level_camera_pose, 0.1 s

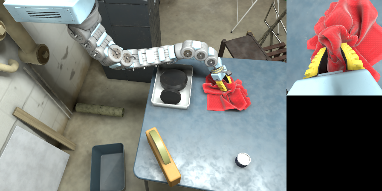R 363 1151 734, 46 82 -33, -60 2 -80, 35. Camera 1888, -10 85 52, 99 11 0
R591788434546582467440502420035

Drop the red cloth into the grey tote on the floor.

R590787433545583466440500420025
